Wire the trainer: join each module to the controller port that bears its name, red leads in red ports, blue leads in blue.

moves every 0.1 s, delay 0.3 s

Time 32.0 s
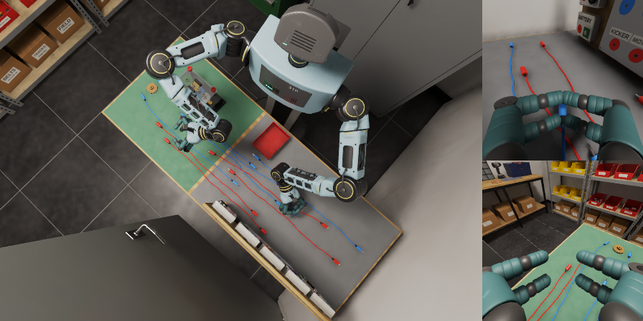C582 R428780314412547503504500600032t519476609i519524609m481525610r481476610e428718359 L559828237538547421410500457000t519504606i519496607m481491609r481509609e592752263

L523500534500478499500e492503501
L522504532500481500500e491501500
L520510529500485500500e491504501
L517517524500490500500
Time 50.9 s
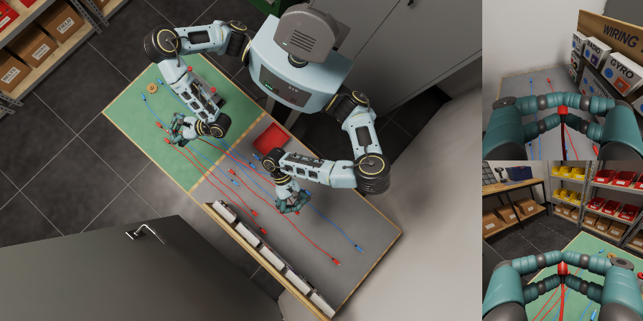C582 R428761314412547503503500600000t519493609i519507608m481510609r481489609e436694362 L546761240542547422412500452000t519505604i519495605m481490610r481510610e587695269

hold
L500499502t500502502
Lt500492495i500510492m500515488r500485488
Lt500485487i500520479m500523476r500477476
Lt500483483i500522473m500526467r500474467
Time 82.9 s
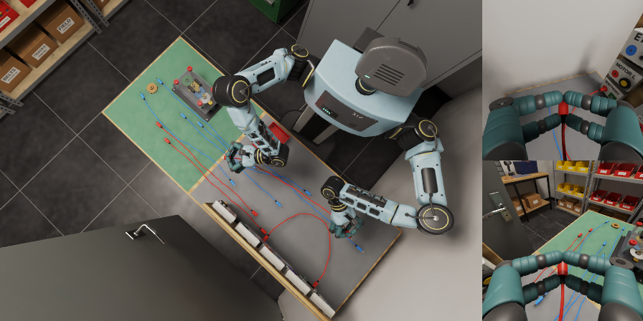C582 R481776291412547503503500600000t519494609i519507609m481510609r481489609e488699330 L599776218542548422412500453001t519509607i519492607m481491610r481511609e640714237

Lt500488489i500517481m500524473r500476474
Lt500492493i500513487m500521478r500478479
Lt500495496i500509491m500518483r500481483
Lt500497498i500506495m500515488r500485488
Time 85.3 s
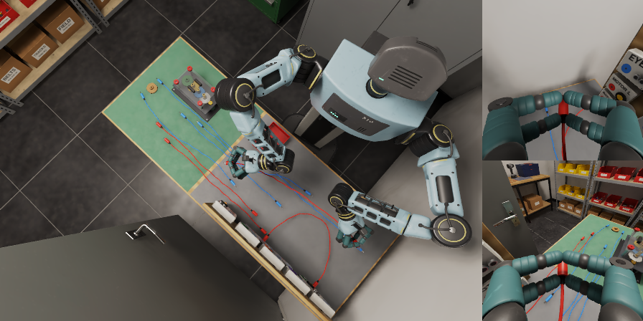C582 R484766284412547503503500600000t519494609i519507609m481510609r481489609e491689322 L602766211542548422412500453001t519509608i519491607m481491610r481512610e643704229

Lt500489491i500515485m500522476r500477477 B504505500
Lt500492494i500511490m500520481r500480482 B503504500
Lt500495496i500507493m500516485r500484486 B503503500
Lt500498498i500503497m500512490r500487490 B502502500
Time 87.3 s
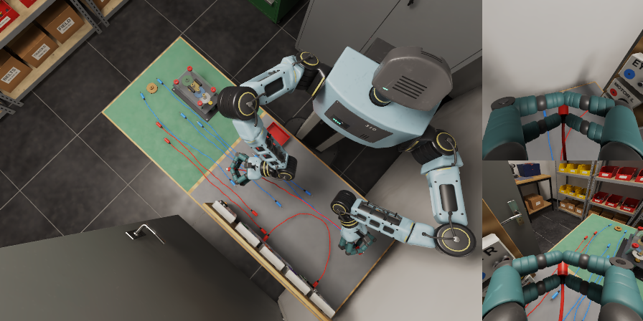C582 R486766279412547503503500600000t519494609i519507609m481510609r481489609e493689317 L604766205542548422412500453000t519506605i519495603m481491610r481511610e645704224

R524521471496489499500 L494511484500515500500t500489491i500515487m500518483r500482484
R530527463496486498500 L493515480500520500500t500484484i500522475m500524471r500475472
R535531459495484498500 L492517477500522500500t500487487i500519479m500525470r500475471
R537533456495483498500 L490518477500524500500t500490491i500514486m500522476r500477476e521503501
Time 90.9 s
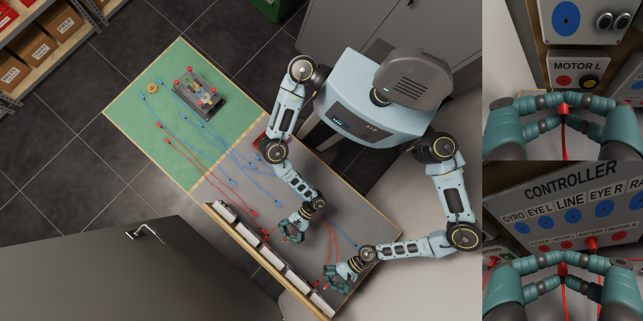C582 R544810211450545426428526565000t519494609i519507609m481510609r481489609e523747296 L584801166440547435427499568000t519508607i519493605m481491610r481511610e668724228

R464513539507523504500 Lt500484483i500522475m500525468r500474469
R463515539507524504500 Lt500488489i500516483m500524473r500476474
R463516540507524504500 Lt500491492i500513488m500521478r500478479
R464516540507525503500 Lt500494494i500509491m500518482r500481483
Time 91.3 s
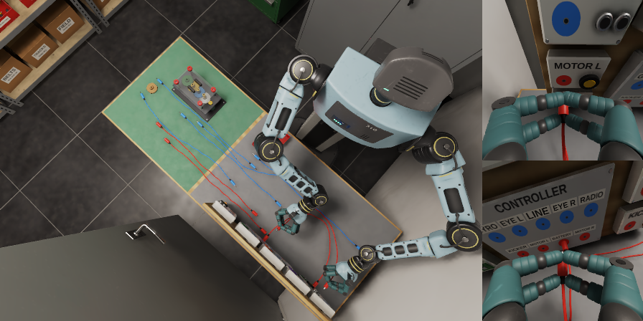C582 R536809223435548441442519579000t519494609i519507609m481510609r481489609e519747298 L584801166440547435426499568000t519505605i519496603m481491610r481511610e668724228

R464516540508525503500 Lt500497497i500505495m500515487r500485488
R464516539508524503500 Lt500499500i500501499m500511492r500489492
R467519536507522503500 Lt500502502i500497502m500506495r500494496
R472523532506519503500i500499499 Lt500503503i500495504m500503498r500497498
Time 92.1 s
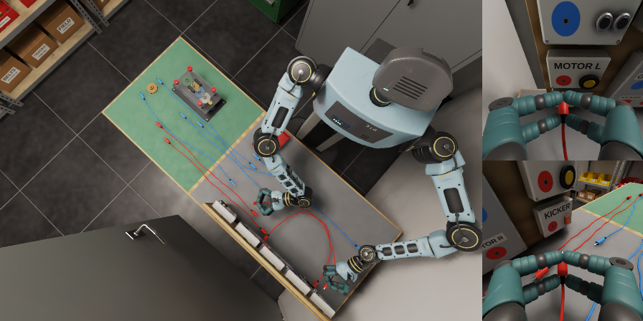C582 R512822248413548490490502599000t519494609i519507609m481510609r481489609e518755304 L584801166440547435426499568000t519508608i519492606m481491610r481511610e668724228

R500519502500500500500 Lt500487487i500518480
R500511502 Lt500490491i500514486m500523475r500477476
Rt500498499i500501499m500500499r500500499 Lt500493494i500511490m500520480r500480481
Rt500493500i500507500m500504500r500496500 Lt500496497i500507494m500517485r500483486
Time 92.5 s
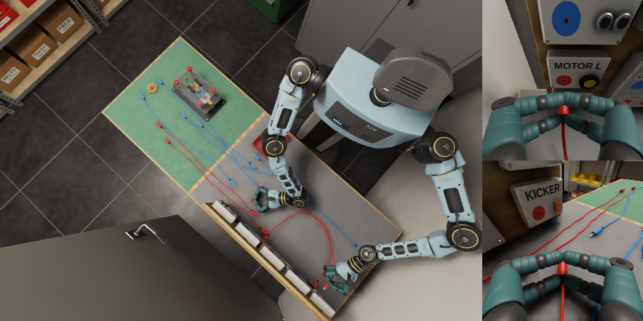C582 R510833251412546495494500600000t519494609i519507609m481510609r481489609e526760305 L584801165440547435426499568000t519505604i519496603m481491610r481511610e668724228

Rt500490500i500510500m500507500r500494500 Lt500499499i500503498m500513490r500487490
Ri500509501 Lt500501501i500499501m500508494r500491494
R500499501r500496500 Lt500503503i500495504m500504497r500496497
Lm500503498r500497498
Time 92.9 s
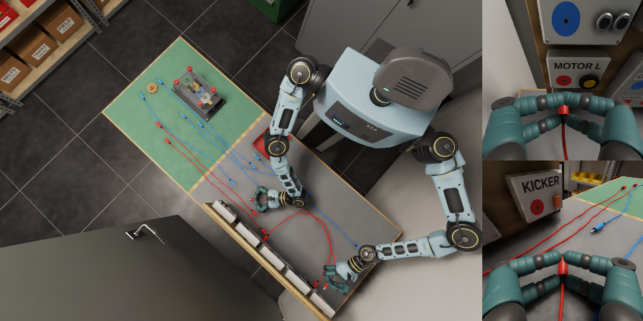C582 R510835251412547495494500600004t519489608i519510608m481512608r481488609e528761305 L584801166440547435426499568000t519505605i519495603m481491610r481511610e668724228

hold
Lt500493494i500510492m500514488r500486489
Lt500485487i500520481m500522477r500478478
R500498501 Lt500484483i500522474m500525468r500474469
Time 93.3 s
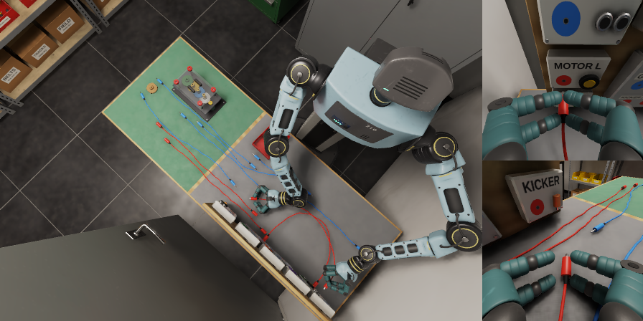C582 R510835251412547495494500600017t519483609i519517609m481517609r481483609e528761305 L584801166440547435426499568001t519508608i519491606m481491610r481511610e668724228

R500492501 Lt500488489i500516483m500524473r500476474
R502485502t500493500i500506500m500506500r500494500 Lt500491492i500513488m500521478r500478479
R507481502i500507500m500507500r500493500 Lt500494495i500509492m500518483r500481483
R514481503 Lt500497497i500505495m500515487r500485487
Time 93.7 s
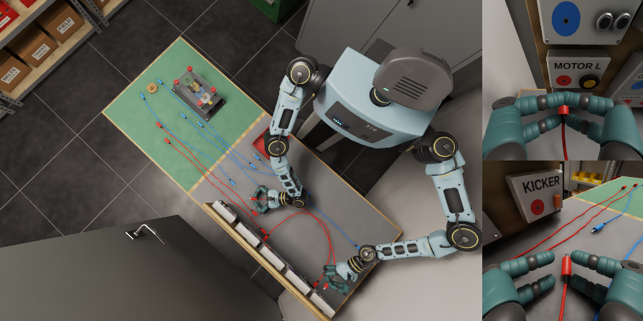C582 R510835251412547495494500600017t519483609i519517609m481517609r481483609e528761305 L584801166440547435426499568000t519505605i519496603m481491610r481511610e668724228

R516484502 Lt500500499i500501499m500511492r500489492
R516488502 Lt500502502i500497502m500506496r500494496
R510493502 Lt500503503i500495504m500503498r500497498
R505496502 Li500496503
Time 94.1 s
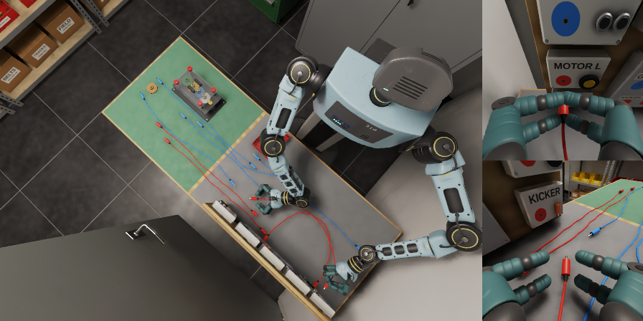C582 R513829251412547495494500600030t519477609i519523609m481523609r481476609e524760305 L584801166440547435426499568000t519506605i519495603m481491610r481511610e668724228

Lt500497498i500504498m500508493r500492494
L499498502t500488491i500516487m500518483r500482484
Lt500483483i500522475m500524470r500475471
Lt500486486i500519479
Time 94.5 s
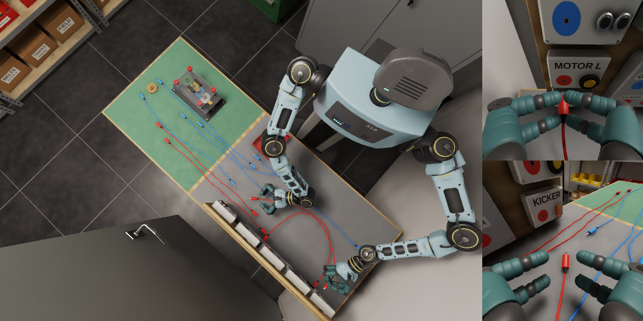C582 R517827251412547495494500600031t519476609i519524609m481524609r481476609e525759304 L584801166440547435426499568001t519509608i519491606m481491610r481511610e668724228

Lt500489489i500515484m500522475r500477475
R497502502500501500500t500505500i500495500m500495500r500505500 Lt500492493i500511489m500520480r500480481
R491507503500503500500 Lt500495495i500508493m500517485r500483485
R485512504500504500500t500505500i500495500r500505500 Lt500498498i500504497m500513490r500487490
R481515504500505500500t500505500i500495500m500495500r500505500 Lt500501500i500499500m500508493r500491494
R483515504500505500500i500495500m500495500r500505500 Lt500503502i500495503m500504497r500496497
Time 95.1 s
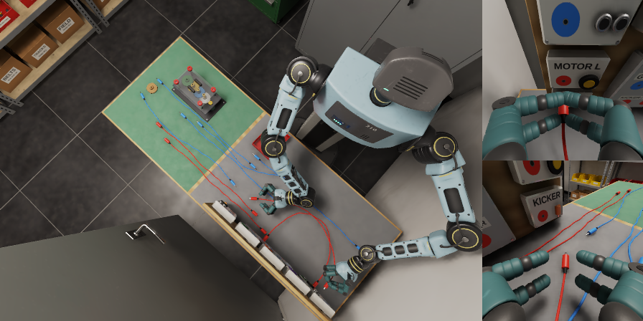C582 R516827251412547495494500600030t519477609i519523609m481523609r481476609e525759304 L584800166440547435426499568000t519505605i519496604m481491610r481511610e668724228

R488514503t500502499i500496498m500497498r500504498 Lt500503502m500503497r500497497
R495512502t500507496i500489493m500489493r500511493 Lm500503498r500497498
R498509502t500502499i500496498m500496498r500504498 Lt500493495i500510493m500514489r500486489
R499506502499500500500t500505497i500492496m500492496r500508496 Lt500485487i500519481m500522477r500478478
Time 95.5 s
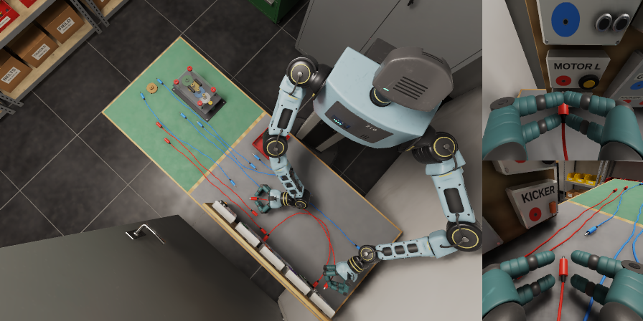C582 R511832252412547500500500600017t519484609i519517609m481517609r481483609e527761305 L584801166440547435426499568000t519507607i519493605m481491610r481511610e668724228

Rt500497503i500505504m500504504r500495504 Lt500483483i500521474m500525468r500474469
Lt500488488i500516482m500524473r500476473
Rm500507505r500493505 Lt500491492i500513488m500521478r500478479
R500500501m500504503r500496503 Lt500494495i500509492m500518483r500481483
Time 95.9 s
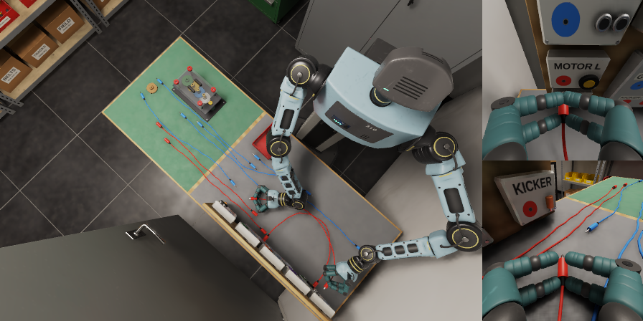C582 R510835252412547501501500600005t519488606i519510605m481510605r481490605e530762305 L584801166440547435426499568000t519505605i519496603m481491610r481511609e668724228

Rt500505500i500495500m500497501r500504501 Lt500497498i500505496m500515488r500485488
Ri500495500m500496501 Lt500500499i500501499m500511492r500489492
Rt500505500i500495500m500495500r500505500 Lt500502502i500497502m500506496r500494496
R499501502t500505500i500495500m500495500r500505500 Lt500503503i500495504m500503498r500497498
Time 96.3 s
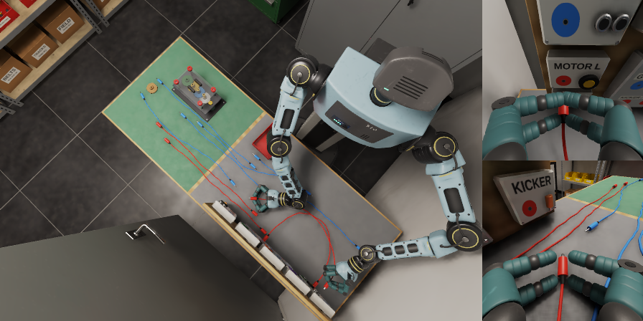C582 R510835252412547501502500600013t519485609i519515609m481514608r481486608e530762305 L584800166440547435426499568000t519505605i519496603m481491610r481511609e668724228

Rt500505500i500495500m500495500r500505500
Rt500504500i500495500m500501500r500499500 Lt500497499i500504499m500508494r500492495
Rt500503496i500494495m500493494r500507494 Lt500488490i500516487m500518483r500482484
Rt500500498i500498497m500496497r500504497 Lt500483483i500523475m500524471r500475472
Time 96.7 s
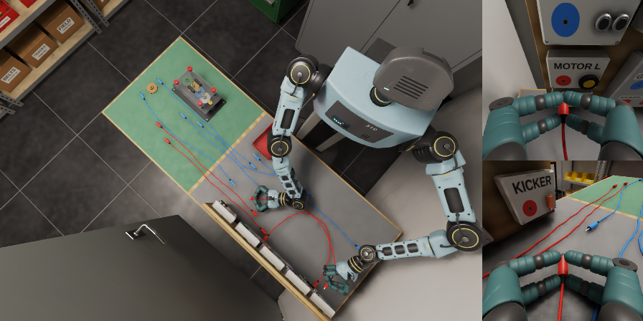C582 R510835252412547501501500600001t519492609i519509609m481511609r481490609e531762305 L584800166440547435426499568000t519508607i519493605m481491610r481511609e668724228

Ri500500498m500497498r500503498 Lt500486485i500519478r500475471
Rm500497499 Lt500489489i500515484m500522475r500477476
R499498502 Lt500492492i500511488m500520480r500480481
R499492502 Lt500495495i500508492m500517485r500483485
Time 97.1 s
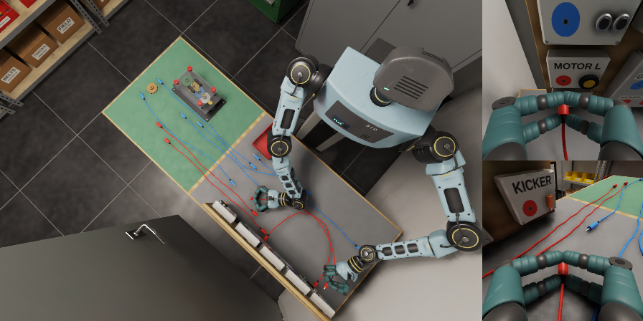C582 R510835252412547501501500600000t519493608i519506608m481511609r481490609e530762305 L584801166440547435426499568000t519505606i519496604m481491610r481511609e668724228

R500482500500499500500 Lt500498498i500504496m500513489r500487490
R503470497499497500500 Lt500501500i500499500m500508493r500491494
R509465491498494499500e477483494 Lt500503502i500495503m500504497r500496497
R517468484496489499500e484483493 Lt500503503m500503498r500497498
R524474476495484498500 Lt500502502i500497503
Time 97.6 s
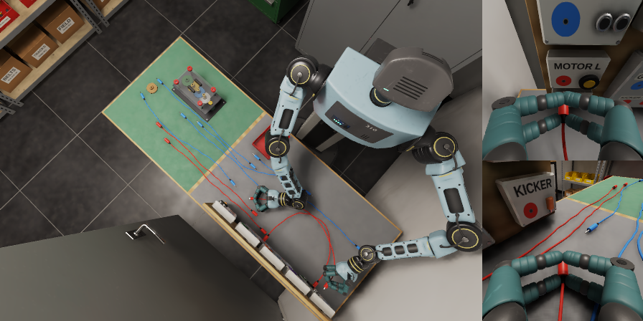C582 R510833252412547501501500600000t519493608i519507608m481511609r481490609e528761305 L584801166440547435426499568000t519506606i519495603m481491610r481511609e668724228

R529480470494480498500 Lt500493495i500509493m500514489r500486489
R531483467494478498500 Lt500485486i500519481m500522477r500478478
R532484467494478498500 Lt500483482i500522474m500525468r500474469
R532484467494478497500 Lt500488489i500516483m500524473r500476474
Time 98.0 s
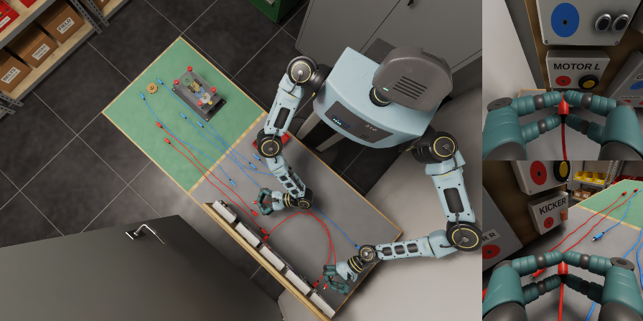C582 R515823247413548489490504599000t519493608i519507608m481511609r481490609e521756303 L584800166440547435426499568002t519509608i519491606m481491610r481511609e668724228

R532484467493477497500 Lt500491492i500513488m500521478r500478479
R533484467493477497500 Lt500494495i500509492m500518483r500481483
R533484467493477497500 Lt500497498i500505496m500515488r500485488
R533485467493478497500 Lt500500499i500501499m500511492r500489492
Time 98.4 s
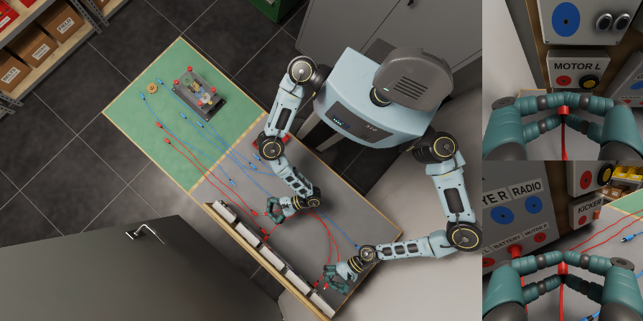C582 R526817234420549464465511593000t519493608i519507608m481511609r481490609e521752300 L584801166440547435426499568000t519505605i519496603m481491610r481511609e668724228

R532485468493478497500 Lt500502502i500497503m500506496r500494496
R528487473494481497500 Lt500503503i500495504m500503498r500497498
R521489480495485498500
R513493488497490498500 Lt500498498i500502498m500508494r500492494
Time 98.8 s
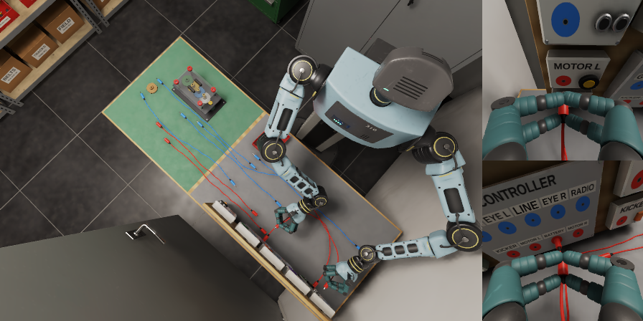C582 R537812222435548441443520580000t519493608i519507608m481511609r481490609e522749298 L584801166440547435426499568000t519506606i519495603m481491610r481511609e668724228

Lt500489490i500515487m500518483r500482484
Lt500484483i500522475m500525471r500475472
Lt500487486i500518479m500525470r500475471
Lt500490491i500514486m500523475r500477476
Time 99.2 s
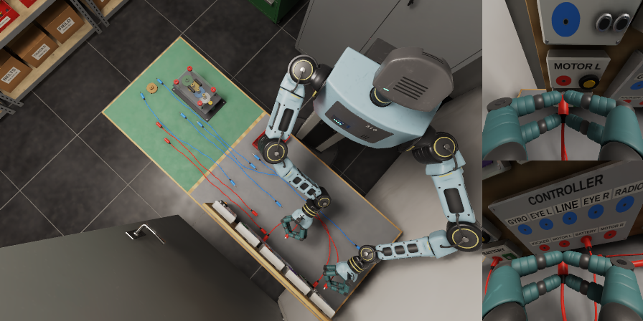C582 R546808213448546427429525566000t519493608i519507608m481511609r481490609e523746296 L584801166440547435426499568001t519508608i519491606m481491610r481511609e668724228

Lt500493494i500510490m500520480r500480481
Lt500496497i500507494m500517485r500483486
Lt500499499i500503498m500513489r500487490
R499499501 Lt500501501i500499501m500509493r500491494
Lt500503503i500495504m500504497r500496498
R499500501 Lm500503498r500497498
hold
Lt500493495i500510493m500514489r500486489
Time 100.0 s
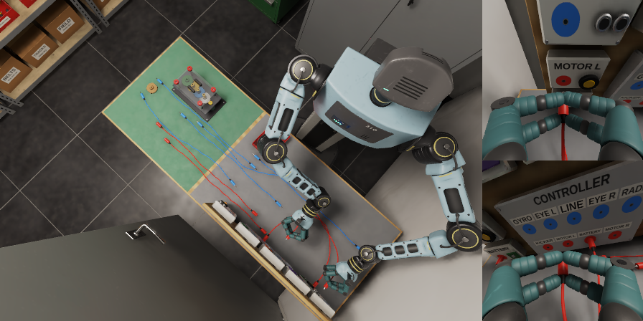C582 R547808213450546426428526565000t519493608i519507608m481511609r481490609e522746296 L584801166440547435426499568000t519507606i519495603m481491610r481511609e668724228

Lt500485487i500520481m500522477r500478478
Lt500484483i500522474m500525468r500474469
R499500501 Lt500488488i500516482m500524473r500476473
R497505498 Lt500491492i500513487m500521478r500478478
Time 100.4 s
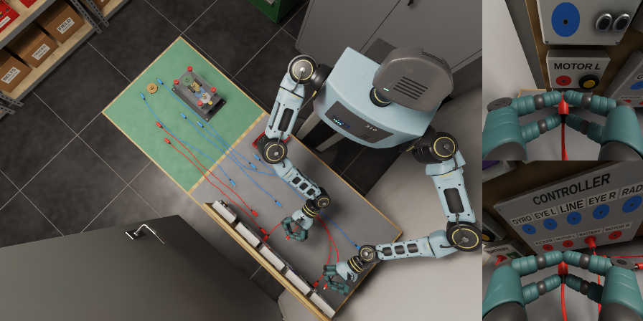C582 R546808213450546426428526565000t519493608i519507608m481511609r481490609e522746296 L584801166440547435426499568000t519507607i519493605m481491610r481511610e668724228

R494512495500501500500 Lt500494494i500509491m500518482r500481483
R491521491 Lt500497497i500505495m500515487r500485488
R489528490500501500500 Lt500499500i500501499m500511492r500489492
R490529490 Lt500502502i500497502m500506495r500494496
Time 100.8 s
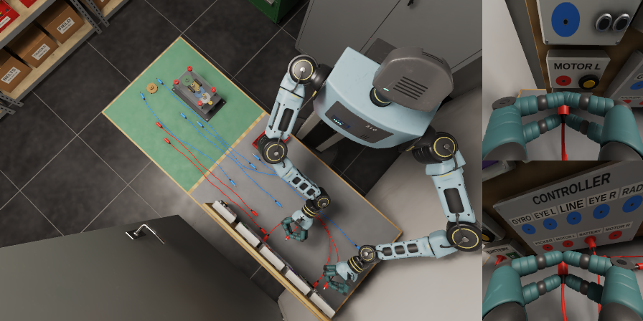C582 R546809212450546426428526565000t519493608i519507608m481511609r481490609e523746296 L584801166440547435426499568000t519505605i519496603m481491610r481511610e668724228

R490525491 Lt500503503i500495504m500503498r500497498
R491517492500500500500
R493510494 Lt500498498i500502498m500508494r500492494
R494505496 Lt500489490i500515486m500518483r500482483
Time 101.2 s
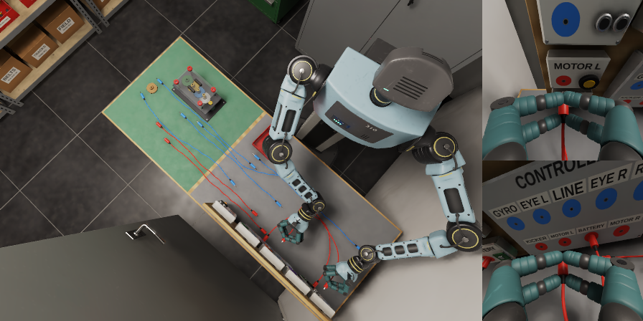C582 R543817208449546427429526566000t519493608i519507608m481511609r481490609e528750297 L584801166440547435426499568000t519507606i519494604m481491610r481511610e668724228

R496501498 Lt500484483i500522475m500524471r500475471
Lt500487487i500518480m500525470
Lt500490491i500514486m500523475r500477476
R499499501 Lt500493494i500510490m500520480r500480481
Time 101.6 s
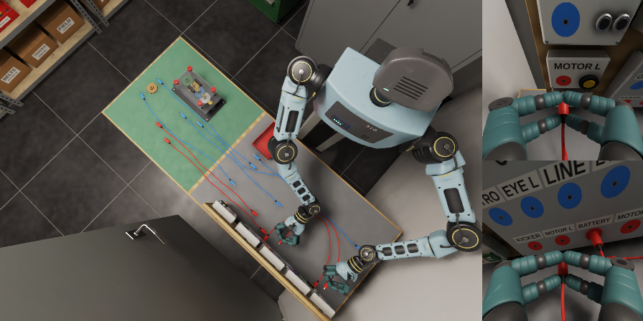C582 R540822206449546427429526566000t519493608i519507608m481511609r481490609e533753297 L584801166440547435426499568000t519506605i519494604m481491610r481511610e668724228

Lt500496497i500507494m500517485r500483486
Lt500499499i500503498m500513489r500487490
Lt500501501i500499501m500508493r500491494
R500499502498500498500 Lt500503503i500495504m500504497r500496497
R499499502495500494500 Lm500503498r500497498
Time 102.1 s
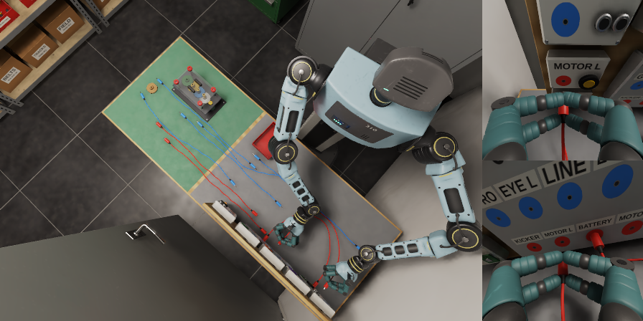C582 R540822205449546427429526566000t519493608i519507608m481511609r481490609e533753297 L584801166440547435426499568000t519506605i519495603m481491610r481511610e668724228

R499499503493500492500
R498499503493500492500t500504498i500494496m500492495r500508495 Lt500493495i500510493m500514489r500486489
R499499502495500494500t500510491i500484486m500482484r500518484 Lt500485487i500520481m500522477r500478478
R500499502497500496500t500515484i500478475m500475472r500524472 Lt500484483i500522474m500525468r500474469
Rt500515484i500478474m500474469r500525470 Lt500488488i500516482m500524472r500476473
